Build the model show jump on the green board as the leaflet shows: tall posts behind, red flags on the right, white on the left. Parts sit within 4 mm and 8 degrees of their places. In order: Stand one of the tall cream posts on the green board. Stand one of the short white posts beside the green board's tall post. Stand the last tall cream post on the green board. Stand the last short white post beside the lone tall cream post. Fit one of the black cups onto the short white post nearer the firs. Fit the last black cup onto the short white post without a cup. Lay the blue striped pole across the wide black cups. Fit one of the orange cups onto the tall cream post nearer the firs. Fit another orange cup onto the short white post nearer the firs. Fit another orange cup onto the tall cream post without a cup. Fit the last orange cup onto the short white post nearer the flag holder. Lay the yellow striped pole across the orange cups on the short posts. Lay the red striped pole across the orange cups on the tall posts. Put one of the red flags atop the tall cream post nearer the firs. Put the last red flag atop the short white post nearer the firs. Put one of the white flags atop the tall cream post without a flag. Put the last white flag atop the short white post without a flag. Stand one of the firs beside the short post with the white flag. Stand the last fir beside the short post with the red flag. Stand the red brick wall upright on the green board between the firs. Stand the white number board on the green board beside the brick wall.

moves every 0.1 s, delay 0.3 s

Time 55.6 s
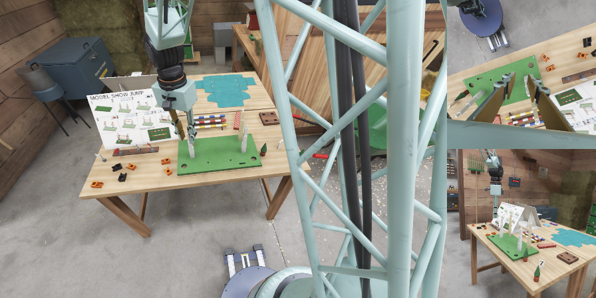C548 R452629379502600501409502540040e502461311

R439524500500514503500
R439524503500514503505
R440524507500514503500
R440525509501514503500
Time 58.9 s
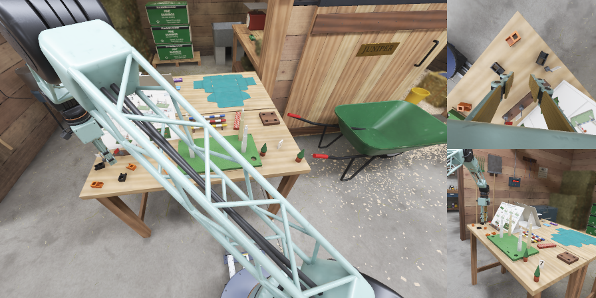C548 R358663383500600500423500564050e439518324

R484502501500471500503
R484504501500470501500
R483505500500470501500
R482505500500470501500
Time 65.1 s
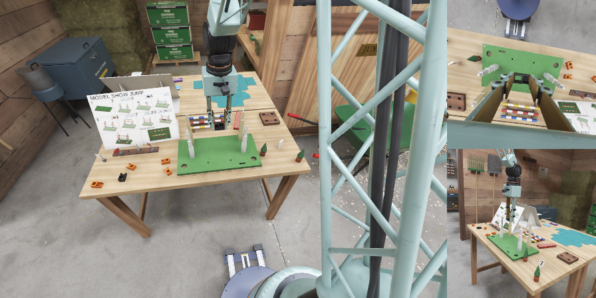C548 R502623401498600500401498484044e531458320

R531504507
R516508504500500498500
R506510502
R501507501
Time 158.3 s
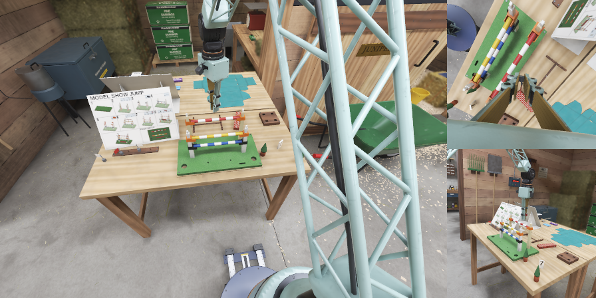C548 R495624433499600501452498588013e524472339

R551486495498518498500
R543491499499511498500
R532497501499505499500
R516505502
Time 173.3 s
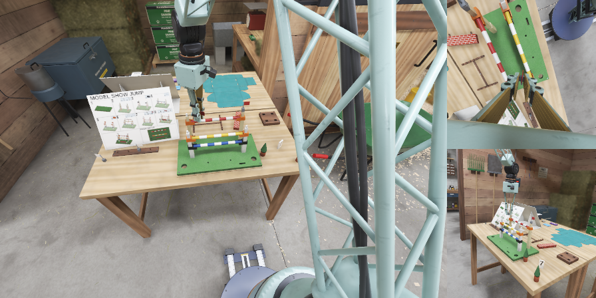C548 R479618407498600500471500404013e520461321

R562501501500484498500
R561505502500486498500
R557509502500488498500
R545514501500492497500
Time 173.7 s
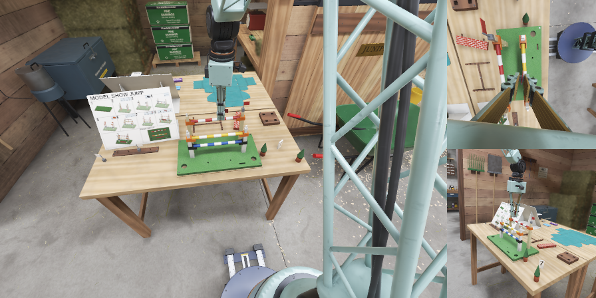C548 R505617407498600501498501400013e533457319

R531518500
R515518501500499497500
R505515501
R500508500
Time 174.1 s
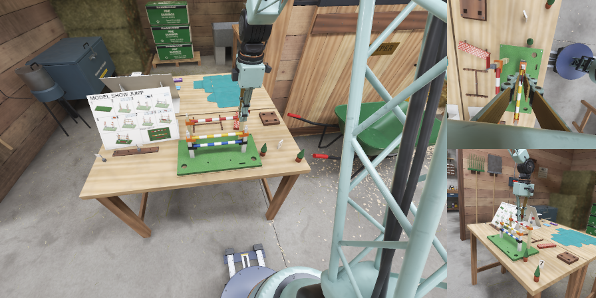C548 R527622407498600500513501401013e541457321

R500503500
hold
hold
R499501500500502500500
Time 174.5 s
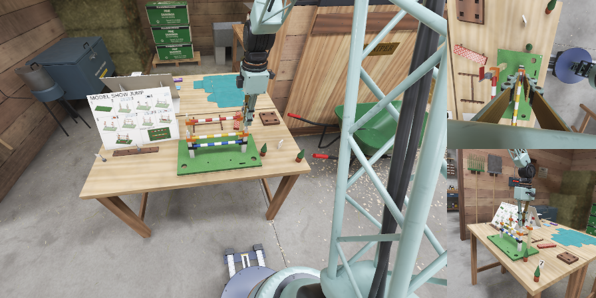C548 R528626407500600500514500401013e541459324

R499502500500503500500
R499503501
R500504501
R500505500
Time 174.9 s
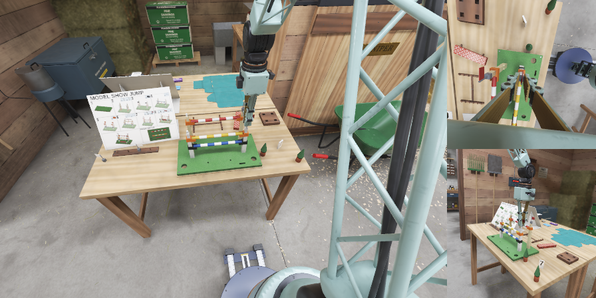C548 R528626407500600500512500401013e541459324

R500506499
R500508500
R500510500
R500508500
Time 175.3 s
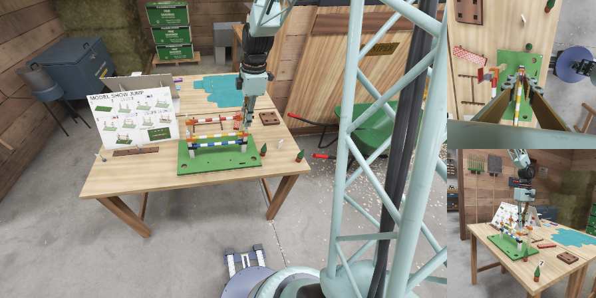C548 R528628408500600500511500401013e541460325

hold
hold
R500502500500501500516
hold
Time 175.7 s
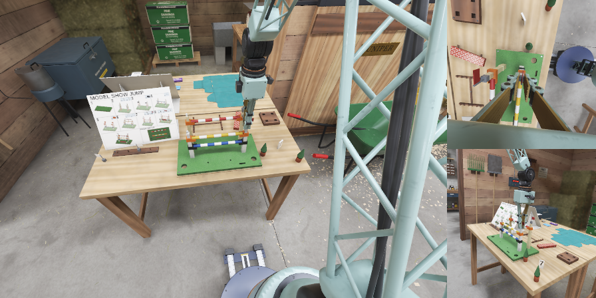C548 R528631408500600500511500401013e540461327

hold
hold
hold
hold
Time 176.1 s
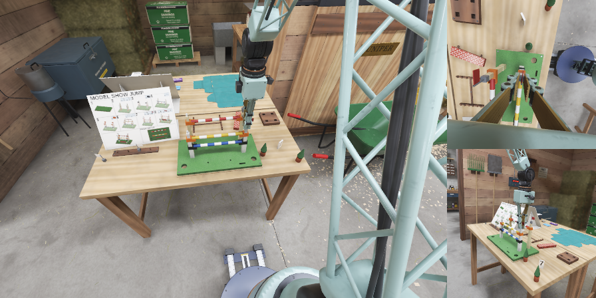C548 R528631407500600500510500401021e540461327

R500495501
R500488500
R500480500
R500475500
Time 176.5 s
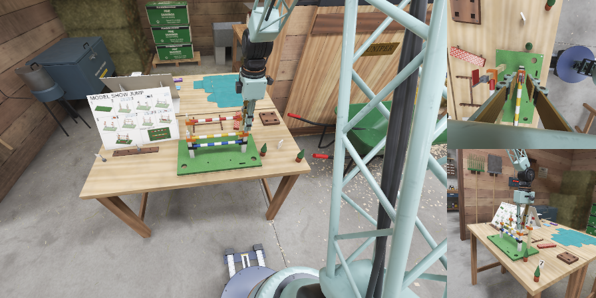C548 R528631407500600500510500401029e540461326

R499473500
R497470499
R488472499
R474478498
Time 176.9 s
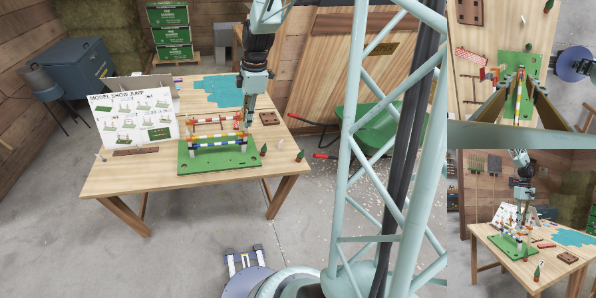C548 R528621408500600501510501401029e541457320

R458488498499501500500
R445497497
R438503496499502500500
R436507495500502501500
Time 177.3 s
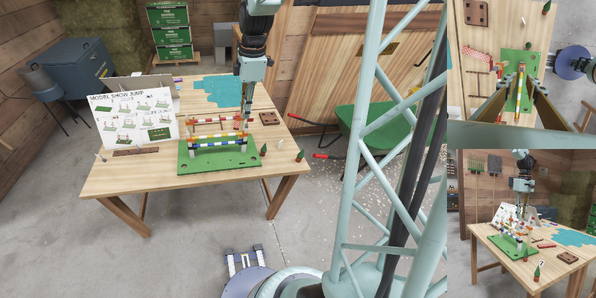C548 R520612407500600501510501400029e537454315

R436508496500503502500
R437511496500503502500
R437513496500503502500
R438514496500503502500
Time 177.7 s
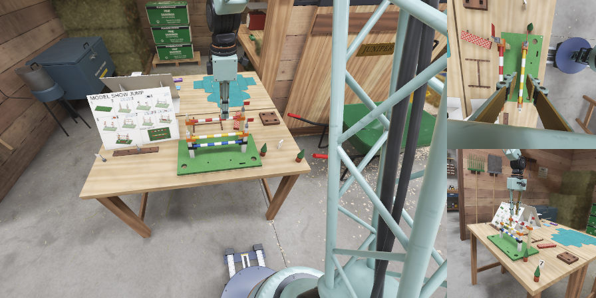C548 R492613405501600500506500400029e524457317

R438515496500503502500
R438516496500503502500
R438517496500504502500
R438517496500504502500
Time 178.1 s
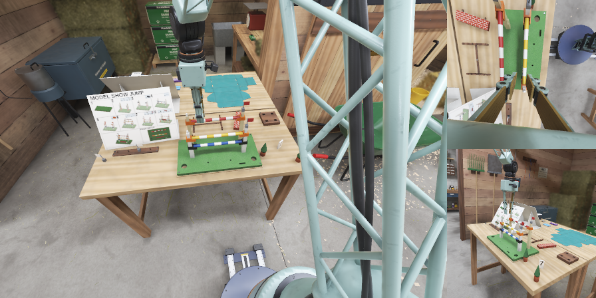C548 R469618404502600500502500400029e510463320

R438518496501504502500
R439518496501503503500
R439519496501503503500
R438520497500504502500
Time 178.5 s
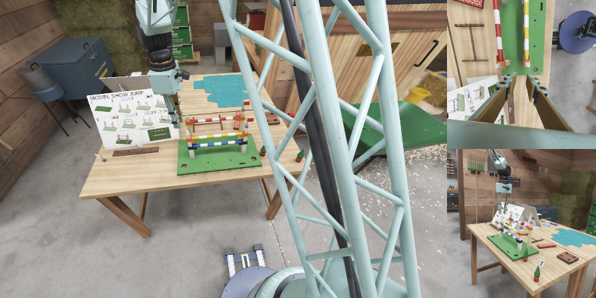C548 R440625401502600500495500400029e494472324

R438520496500504502500
R439520496501504502500
R440521496501503502500
R439522497501503503500
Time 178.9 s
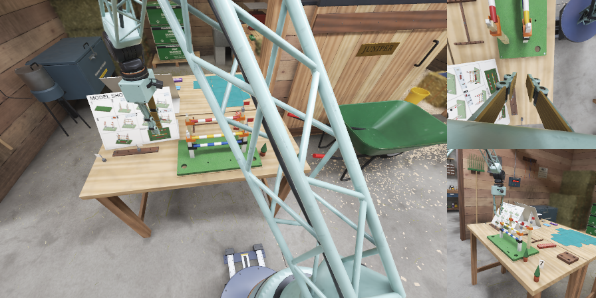C548 R417632400502600499491500400029e477483326

R440522497501503503500
R440521496501504502500
R439523496501503502500
R440525497501503502500
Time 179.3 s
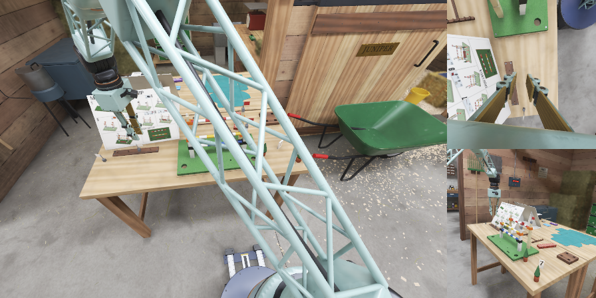C548 R392640398502600499486500401029e461497328

R440524497501503503500
R440526497
R444526497501502502500
R449525498
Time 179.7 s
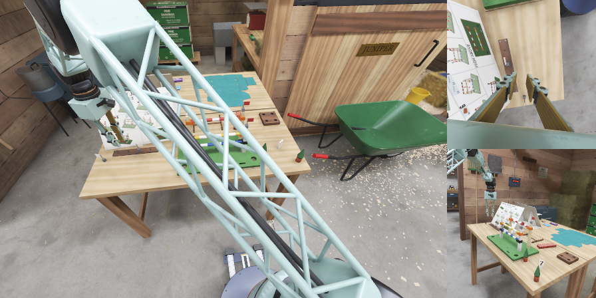C548 R367649396502600499481500402029e445516329

R460522499
R473519500501500503500
R485513500
R494506501
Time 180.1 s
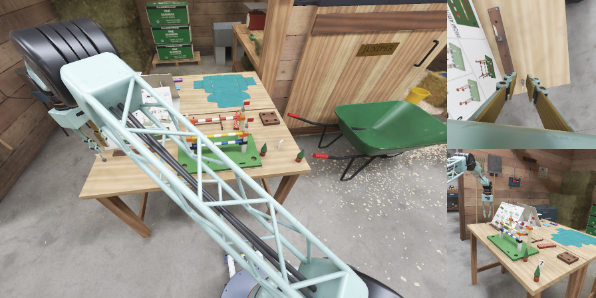C548 R344659395502600499479500402029e431538329

hold
hold
hold
R500507500500498500500
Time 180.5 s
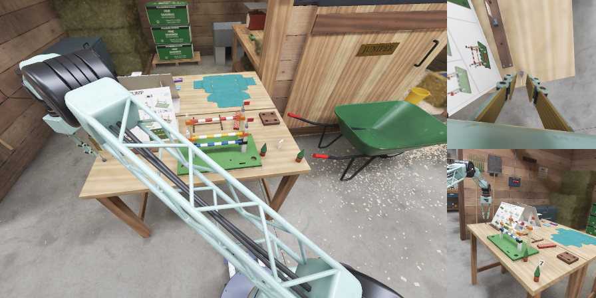C548 R338663394501600500479500402029e429542329

R500515500500496500500
R500525500
R500528500
R499526500
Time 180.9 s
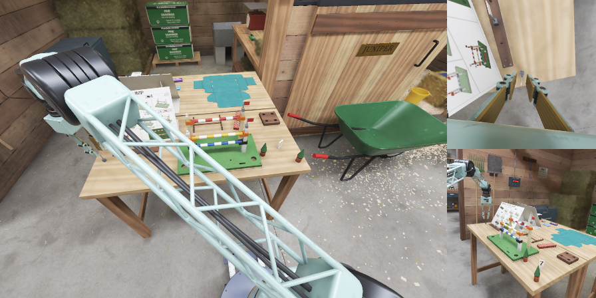C548 R339666394500600500481500402029e429543329

R500522500
R500516500
R500511501500500501478
R500506500
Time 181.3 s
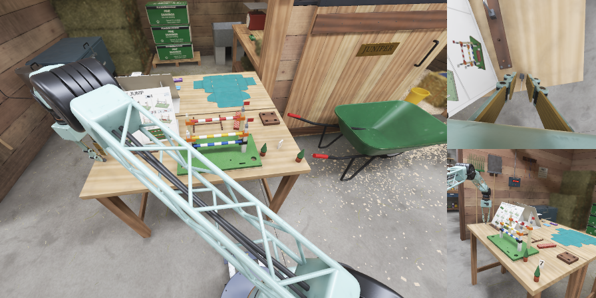C548 R339676394501600500482500402029e428549330

hold
R500500500
hold
R500501500
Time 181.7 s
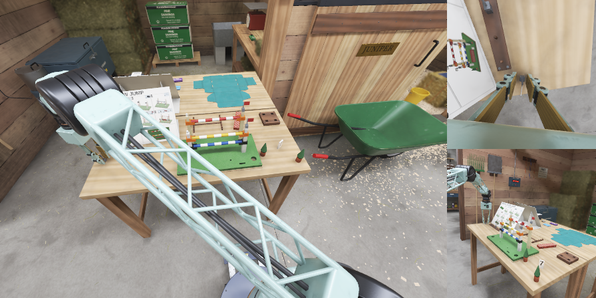C548 R338680394500600500482500402020e428550331

R500500500
R500493500
R501485500
R508477501
R517474504500499500500
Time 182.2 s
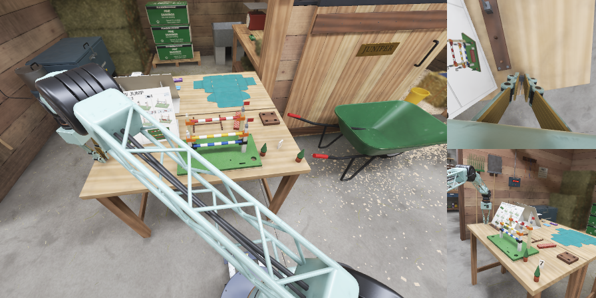C548 R339679394500600500482500402013e428550331

R531470507500498500500
R542467509499497499500
R551465511499497499500
R555465512499496499500
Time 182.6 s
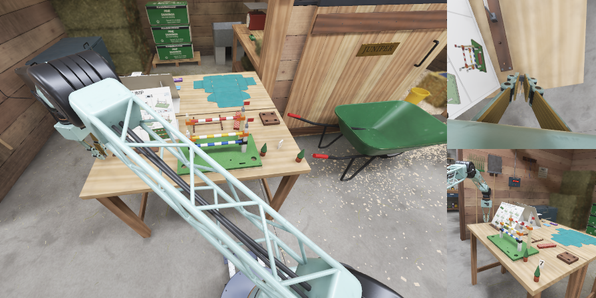C548 R343670396499600501483501401013e433537330

R557466512499495498500
R557467513499495498500
R558468513499495497500
R557469513499495497500
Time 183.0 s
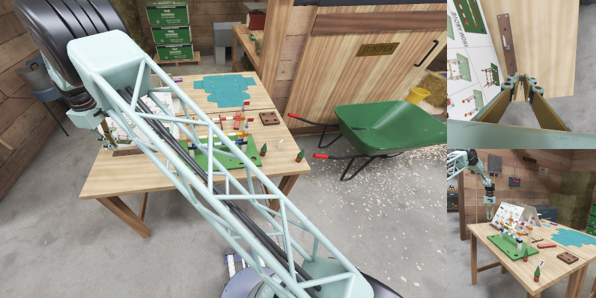C548 R365656400497600501488501401013e448514331

R558470513499494497500
R558471514499494498500
R558472513499494498500
R559471514499495498500
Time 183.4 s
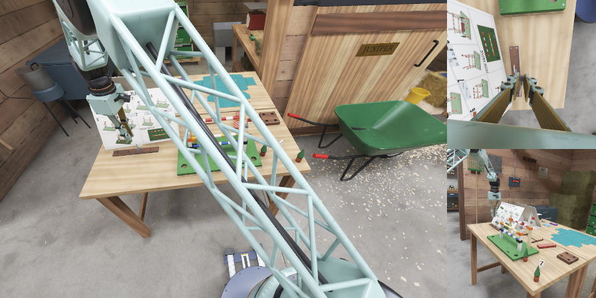C548 R389643405498600501496501400013e465497332

R559472514499495498500
R559473514499495498500
R559474514499495498500
R559475514500496498500
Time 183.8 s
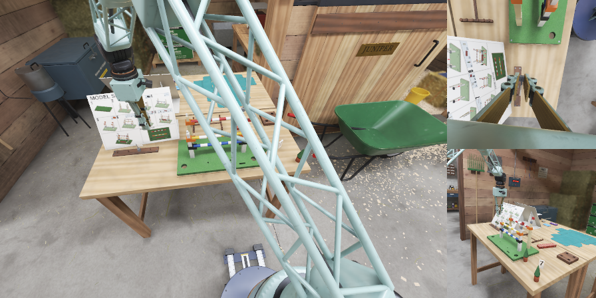C548 R414631411498600501504501400013e482484331

R558478513500496498500
R554481512
R544488511499498497500
R532496509
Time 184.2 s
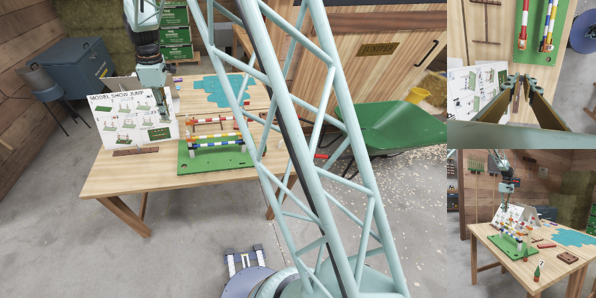C548 R438620416498600501511501401013e498474330

R517505505
R506509502
R500508501
hold
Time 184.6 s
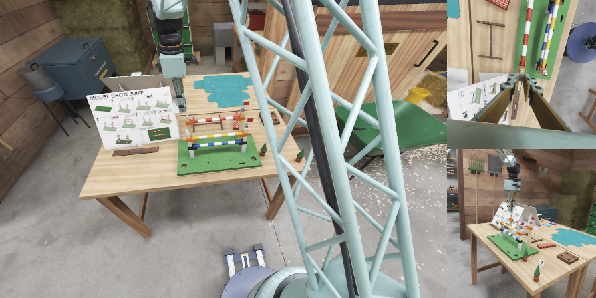C548 R456616420499600500513500401013e505472331

hold
hold
R499501499
hold
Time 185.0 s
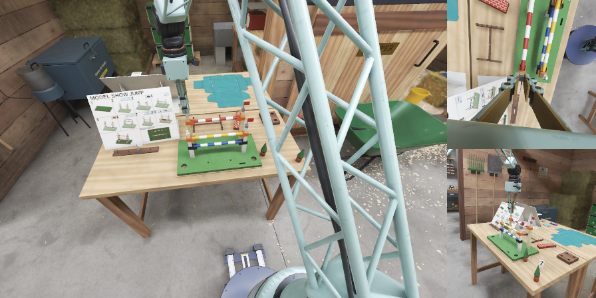C548 R456618420500600500513500401013e504473332

R499503499
R499504500
R499505500
R500505500
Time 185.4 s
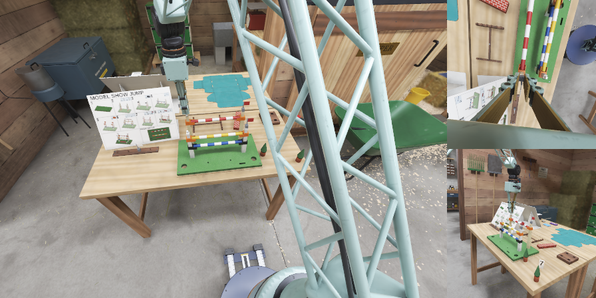C548 R455619420500600500513500401013e504473332

R500508500
R500511501
R500508501
hold
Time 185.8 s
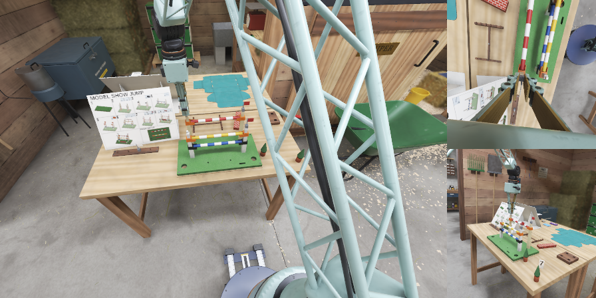C548 R455621420500600500513500401013e503474333

hold
hold
R500502500500500500517
hold
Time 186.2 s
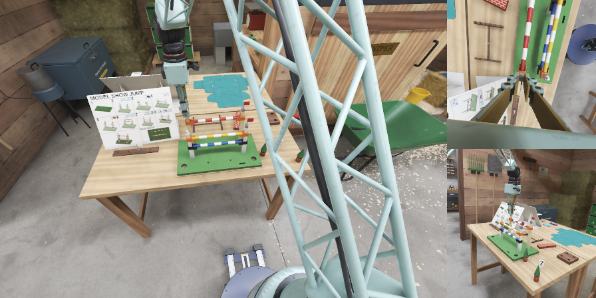C548 R455623420500600500513500401013e503475333

hold
hold
hold
hold
R500496500
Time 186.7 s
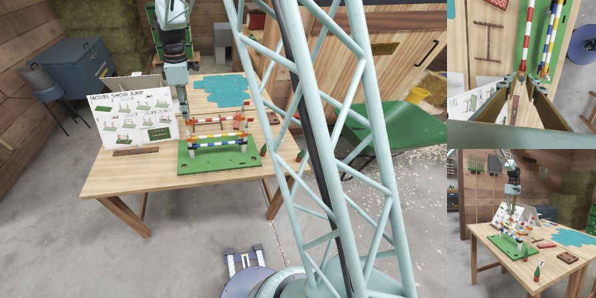C548 R455623420500600500513500401030e503475333

R500489500
R500481500
R500476500
R500473500
R499470499
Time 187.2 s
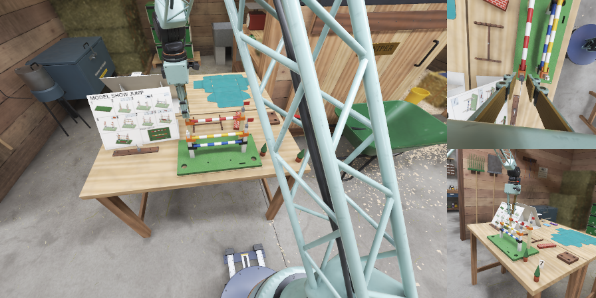C548 R455620420500600500513500401030e504473332

R492474499
R482482498
R470496497
R458509496
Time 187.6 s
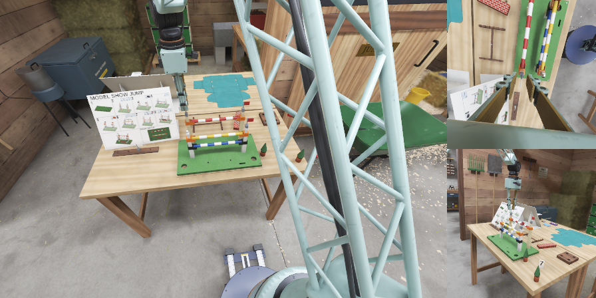C548 R454607420500600500513500401030e505470328

R449521494
R446528494
R448531494
R448534494
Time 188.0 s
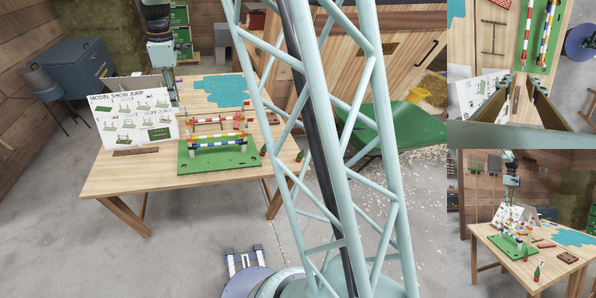C548 R438609418501600500513499401030e496475329

R449536495
R450538495
R452540495
R453541495
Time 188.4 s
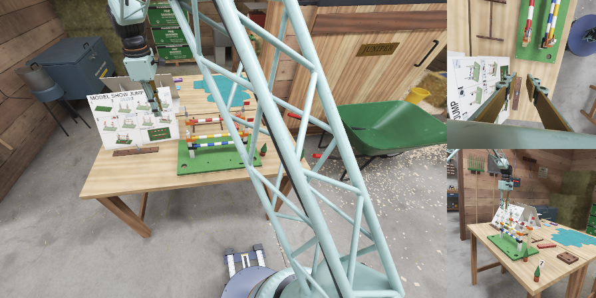C548 R419621416501600499513499401030e480486333

R454543495
R456544495
R461544496
R467542497
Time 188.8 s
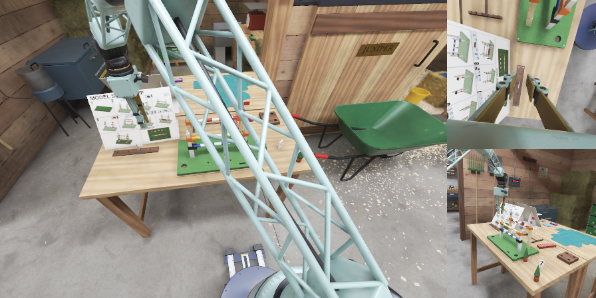C548 R396640413502600499513499401030e466501337

R476536498
R486527499
R494516500
R499506501
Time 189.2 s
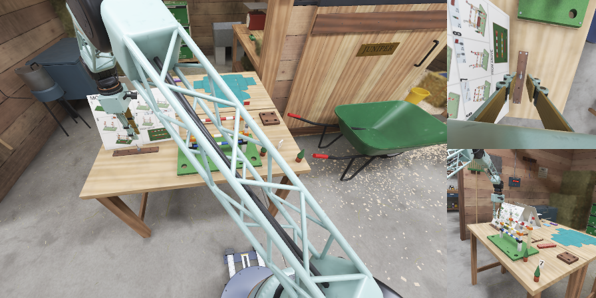C548 R382657412502600499513499401030e455516339

hold
R501500500
hold
R500505500
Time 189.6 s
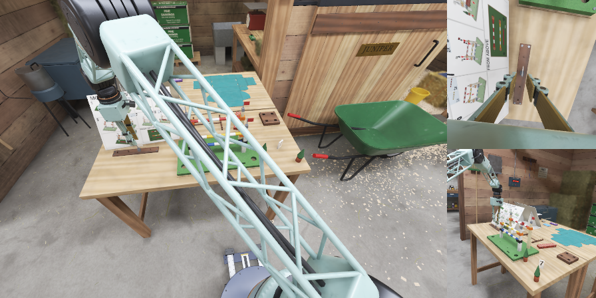C548 R381661412501600500513500401030e453518340

R500511499
R500520499
R500526499
R500527500
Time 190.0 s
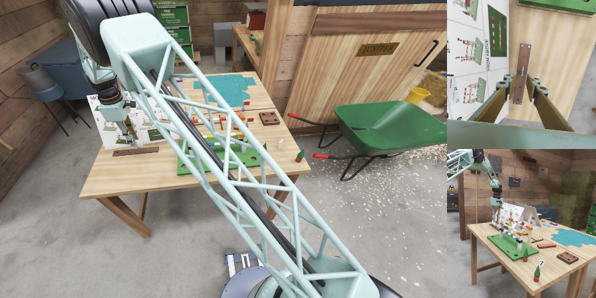C548 R381662412500600500513500401030e453519340

R500524501
R500518500
R500513500
R500508500501500501477
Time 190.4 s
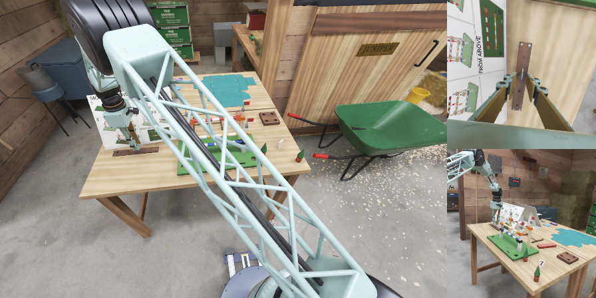C548 R381674411500600500513500401030e451525342

hold
hold
hold
hold
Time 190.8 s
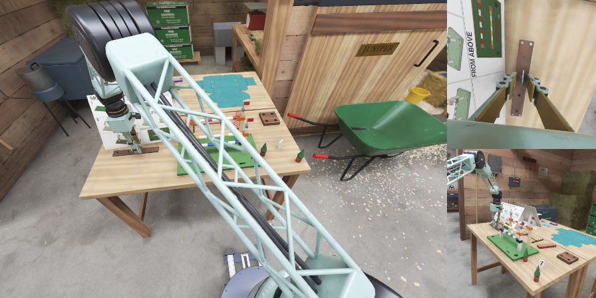C548 R381678411500600500513500401029e450526343

hold
R500496500
R500489500
R501479500500502500500
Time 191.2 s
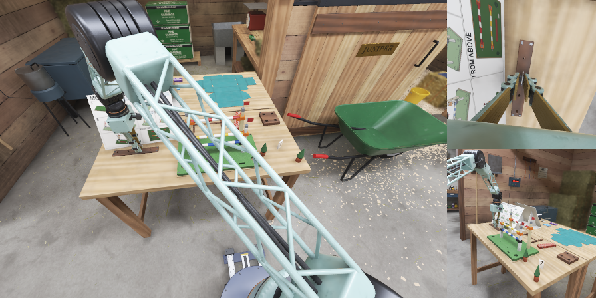C548 R381678411499600500513500401013e450526343

R505471499500506500500
R511466498499513499500
R518464497499522499500
R522466496499528499500
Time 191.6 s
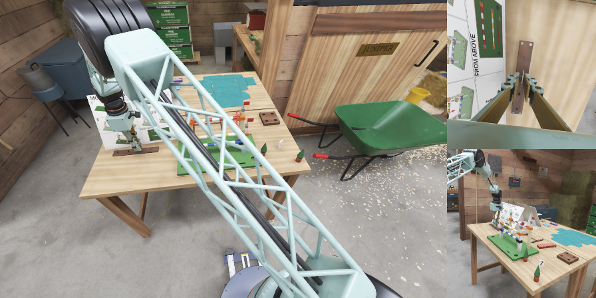C548 R381672411499600501511501401013e453520341

R524469495499530500500
R524474496499531499500
R524477496499532499500
R523479496499532499500
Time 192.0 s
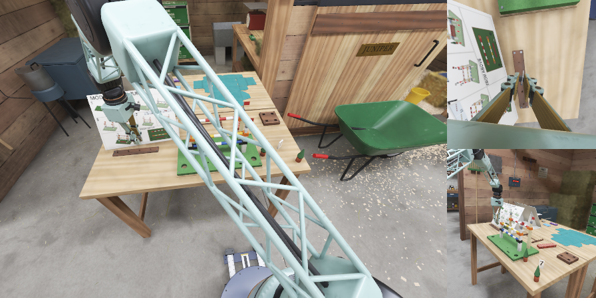C548 R390656410498600501472501404013e460507337

R523480496499532499500
R523481496498532499500
R523482496498532499500
R523484496499532499500
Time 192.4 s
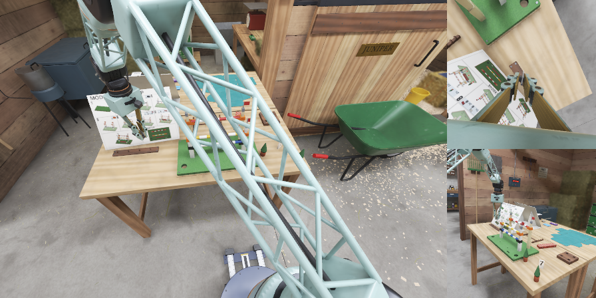C548 R400647408499600501431500427013e468497334

R523484496499531499500
R522485496499531499500
R523485496499532499500
R523486496499532499500
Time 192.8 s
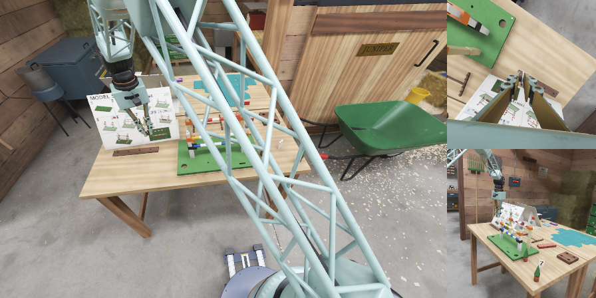C548 R409640407499600501408499461013e475489332

R523485496499532499500
R523485496499532499500
R524486496499532499500
R525487496499532499500
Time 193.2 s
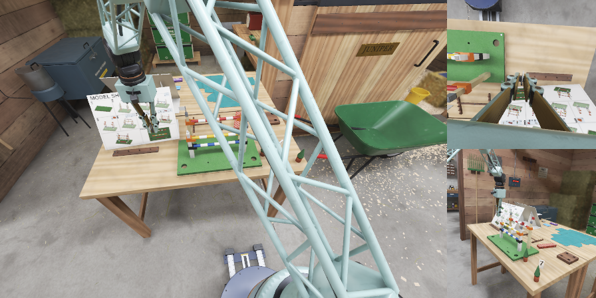C548 R420633405499600501401499513013e482482329

R526486496500531499500
R527487495499531499500
R528486495499532499500
R531488495499532499500
